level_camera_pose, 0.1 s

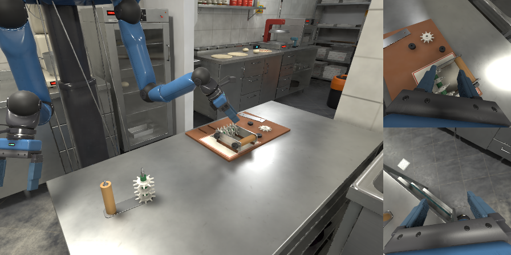R -480 412 471, -5 85 -53, -100 0 9, 94. L 185 381 865, 66 76 1, -2 3 -100, 52. Base. Camera 509, 0 45 89, 100 -1 0
R380603368495585447400500509094 L546595466566576501498503400052 B500500500

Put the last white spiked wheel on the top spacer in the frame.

L558598473568573508508503400052
